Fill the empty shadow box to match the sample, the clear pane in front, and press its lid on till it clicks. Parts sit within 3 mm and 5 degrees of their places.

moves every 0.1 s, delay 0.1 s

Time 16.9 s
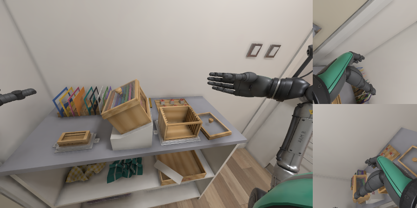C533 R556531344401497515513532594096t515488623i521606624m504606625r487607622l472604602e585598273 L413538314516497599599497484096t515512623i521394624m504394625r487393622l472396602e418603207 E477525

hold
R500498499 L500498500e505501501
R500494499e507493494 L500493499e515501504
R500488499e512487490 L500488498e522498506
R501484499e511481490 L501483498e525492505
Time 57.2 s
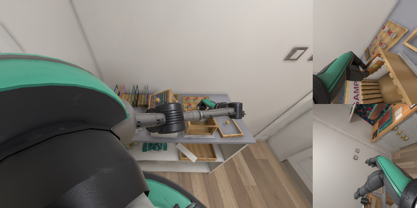C546 R644529236477497597592532523096t515488623i521606624m504606625r487607622l472604602e580587159 L568637364455588512504515401000t515458624i516445626m507456567r490458559l479462554e512576307 E545546

L499501498t500503500i500499500e499499505
Lt500503500i500499499
L499499498t500506500i499495499m500500501r500501501l501500501
L499494498m500501503r500500502l500500503
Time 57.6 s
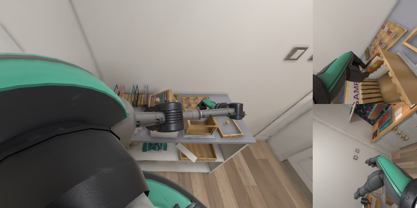C546 R644529236477497597592532523096t515488623i521606624m504606625r487607622l472604602e580587159 L568637363455588512504516401000t515461624i516442626m507456567r490458559l479461554e512576308 E545546

L499488499t500504500i499496499m500500505r500500503
L498478501499500500500t500502500m500500505r500500503l500500503
L496471505497502500500m500500502
L489468516491507500500i500502501m499500502r500500502l500500502
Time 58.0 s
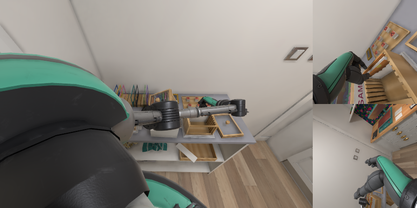C546 R644529236477497597592532523096t515488623i521606624m504606625r487607622l472604602e580587159 L567630363455589511504514401004t515466624i515437625m507457572r490458563l479461558e509577310 E545546

L482466526485512500500
L476464534481516499500m500500502r500500502
L473464537480518498500r500501501
L470465539481520498500
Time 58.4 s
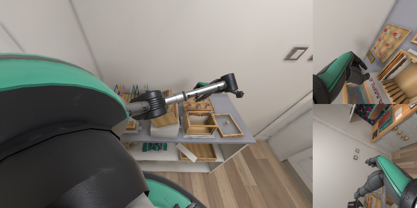C546 R644529236477497597592532523096t515488623i521606624m504606625r487607622l472604602e580587159 L559615374457590499484491402003t515466624i515439626m506457574r490459565l478461559e497576321 E545546

L467468539484523498500r500501501
L463472539488525496500e462486523
L461476539491526494500
L458481539495526492500
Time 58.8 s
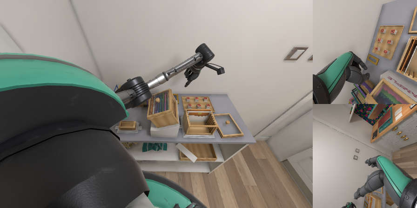C546 R644529236477497597592532523096t515488623i521606624m504606625r487607622l472604602e580587159 L544602391459591493451472417003t515466624i515439626m507457574r490460566l478461559e483570332 E545546

L456485537498526491500e460498507
L455487536499527491500
L454490535500527492500
L452496530504526491500
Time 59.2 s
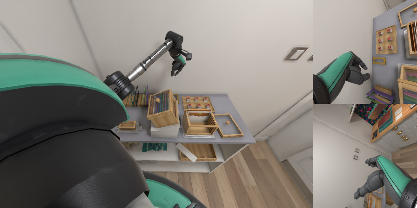C546 R644529236477497597592532523096t515488623i521606624m504606625r487607622l472604602e580587159 L526596408471596504419478445003t515466624i515439626m507457574r490460566l478461559e466567336 E545546

L449504522507525491500
L446513512512523491500
L445522503516521491500e445517475
L447529497518519491500e451524466
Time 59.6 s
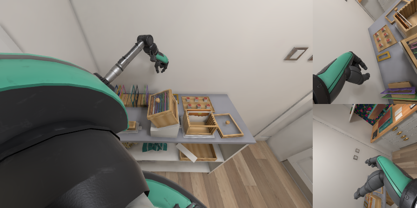C546 R644529236477497597592532523096t515488623i521606624m504606625r487607622l472604602e580587159 L504599417489596525403495476003t515466624i515440626m507457574r490460566l478461559e447568333 E545546

L450534494518516492500e462526462
L462543494514511494500
L476552497509507496500
L489552499504504499500
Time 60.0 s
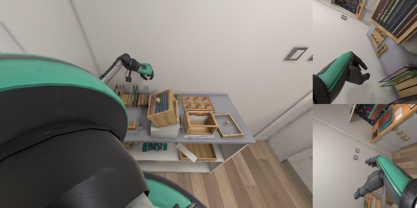C546 R644529236477497597592532523096t515488623i521606624m504606625r487607622l472604602e580587159 L486615416508588547401510498003t515466624i515440626m507457574r490460566l478461559e431578319 E545546

L497545499
L500532500
L501521499
L500510499
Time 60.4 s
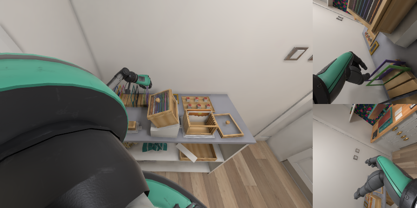C546 R644529236477497597592532523096t515488623i521606624m504606625r487607622l472604602e580587159 L484632415509587549401510500003t515466624i515440626m507457574r490460566l478461559e434584315 E545546

L500505499
L500502500
hold
hold
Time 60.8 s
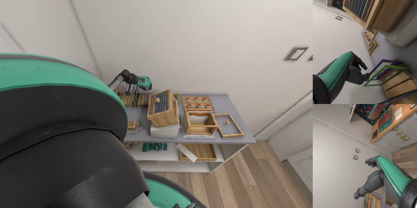C546 R644529236477497597592532523096t515488623i521606624m504606625r487607622l472604602e580587159 L484634415509587549401510500003t515466624i515440626m507457574r490460566l478461559e435585315 E545546

hold
L500504501
L500509502
L500511502
L500509501
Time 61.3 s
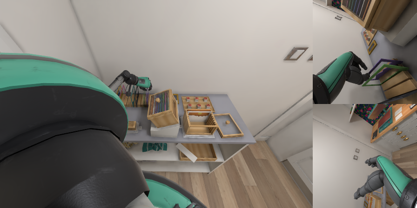C546 R644529236477497597592532523096t515488623i521606624m504606625r487607622l472604602e580587159 L484636416509587549401510500003t515466624i515440626m507457574r490460566l478461559e437585316 E545546

L500505500
hold
hold
Lt500497500i500504500
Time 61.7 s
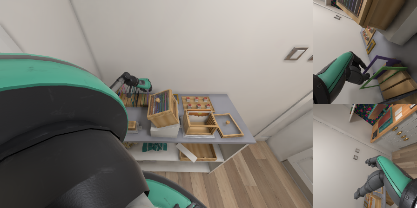C546 R644529236477497597592532523096t515488623i521606624m504606625r487607622l472604602e580587159 L484639416509587549401510500003t515466624i515440626m507457574r490460566l478461559e438585316 E545546

Lt500495500i501506500
L500500500i501506500
Lt500495500i501507499
L500499500t500496500
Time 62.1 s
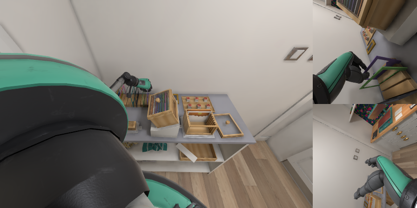C546 R644529236477497597592532523096t515488623i521606624m504606625r487607622l472604602e580587159 L484639416509587549401510500000t515462624i516445626m507457574r490460566l478461559e438585316 E545546

L500491500t500498500i500502500
L500482500t501496498i501505498m500500499r500500499
L500475500t501495498i501507498m500500497r500500497l501499498
L500470499t500493498i501508498
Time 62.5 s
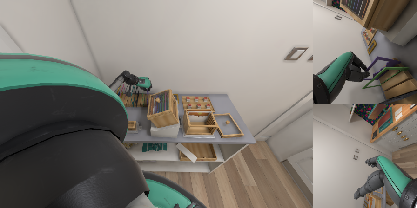C546 R644529236477497597592532523096t515488623i521606624m504606625r487607622l472604602e580587159 L484635416509587549400510500000t515461625i516447626m507457574r490460566l478461559e436585316 E545546

L500460499i501507498m500500497r500500497l501500497
L502453500m500500497r500500497l500500498
L512454498500496499500t501492498m500500497l500500498
L525462496501490498500
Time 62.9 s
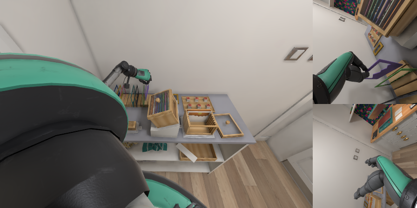C546 R644529236477497597592532523096t515488623i521606624m504606625r487607622l472604602e580587159 L485619416509587549400510500000t514462625i517449625m507457570r490460562l479461556e431581316 E545546

L542478494502483498500i501505499m500500498r499499498l500499498
L557492492502478498500
L564499490503476498500e535522499
L565499490504475497500e551528496
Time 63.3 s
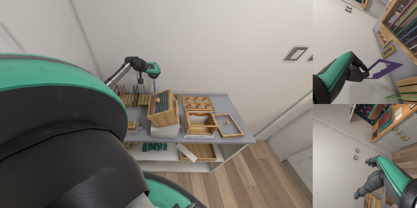C546 R644529236477497597592532523096t515488623i521606624m504606625r487607622l472604602e580587159 L501608414498586551403512477000t515461625i517448626m507457567r490459560l478460554e434582317 E545546

L564498488503475497500
L563498484502475498500
L562498480500476499500
L560498476499476500500
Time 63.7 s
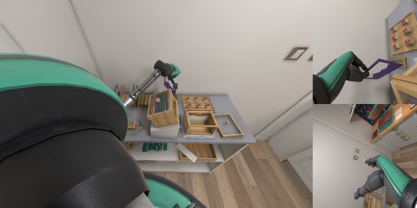C546 R644529236477497597592532523096t515488623i521606624m504606625r487607622l472604602e580587159 L528608408482584551419516444000t515460625i517448626m507457567r490459559l478459554e458592315 E545546

L557499471498476500500
L555499465497475500500e558486497
L548499458498474500500e545478505
L539499453499473500500e539475506
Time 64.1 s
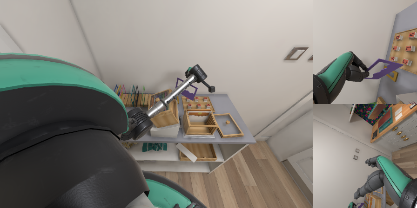C546 R644529236477497597592532523096t515488623i521606624m504606625r487607622l472604602e580587159 L552607396466586538445514418000t515460625i517448626m507457567r490459559l478459554e486590312 E545546

L528499450499473499500e538479497
L520500449499474499500e538485486
L515500452499477500500e534488481
L512501460499482500500e527488486
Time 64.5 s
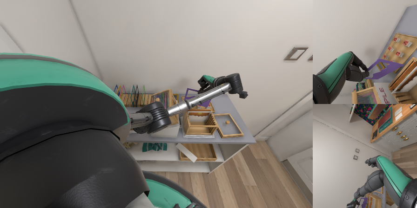C546 R644529236477497597592532523096t515488623i521606624m504606625r487607622l472604602e580587159 L564607374455586522481515403000t515460625i517448626m507457567r490459559l478459554e502582311 E545546

L508505473499488500500e516490494
L504509486498493500500e508493499
L501507494e504497501
L500503498499499501500
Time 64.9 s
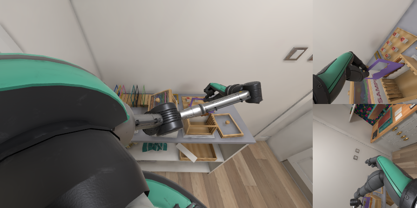C546 R644529236477497597592532523096t515488623i521606624m504606625r487607622l472604602e580587159 L568609362452587513501515401000t515460625i517448626m507457567r490459559l478459554e510578307 E545546

Lt502493498m500499499r500499499
hold
hold
hold
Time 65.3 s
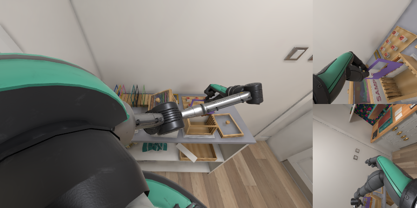C546 R644529236477497597592532523096t515488623i521606624m504606625r487607622l472604602e580587159 L568609361451586511502514401000t515460625i517448626m507456566r490458559l478459554e510577307 E545546

Ll501501500
hold
hold
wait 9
L499501500500499499500
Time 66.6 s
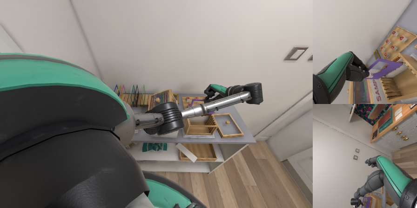C546 R644529236477497597592532523096t515488623i521606624m504606625r487607622l472604602e580587159 L568609361451586511502514401000t515460625i517448626m507456566r490458559l479460554e510577307 E545546

L499503501500497499500e500497503
L499504501500496499500e501496504
L499503501500497499500e501497503
L499504500500497499500e500498501
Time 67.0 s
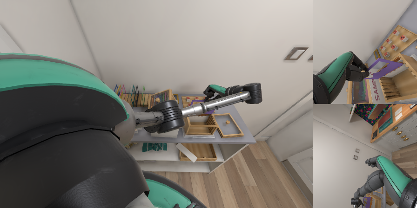C546 R644529236477497597592532523096t515488623i521606624m504606625r487607622l472604602e580586159 L568610361452587510506514401000t515460625i517448626m507456566r490458559l479460554e511576308 E545546

L500504500
L500505500500499499500
L500506500
L500506500
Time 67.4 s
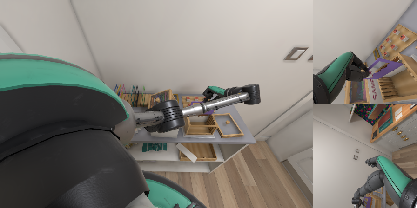C546 R644529236477497597592532523096t515488623i521606624m504606625r487607622l472604602e580587159 L568613361452588508509514401000t515460625i517448626m507456566r490458559l479460554e511576308 E545546

L500506500
L500504500e499498504
Le498497505
L499500500
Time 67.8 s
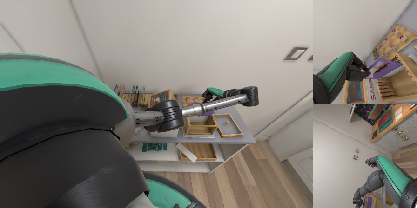C546 R644529236477497597592532523096t515488623i521606624m504606625r487607622l472604602e580587159 L568615361452587509508514401000t515460625i517448626m507456566r490458559l479460554e511576308 E545546

hold
hold
hold
L500507500
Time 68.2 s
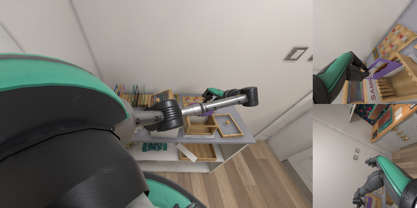C546 R644529236477497597592532523096t515488623i521606624m504606625r487607622l472604602e580587159 L568615361452588508508514401000t515460625i517448626m507456566r490458559l479460554e510576309 E545546

L500515500
L499522500
L500527499e502499500
L500529499e503497501
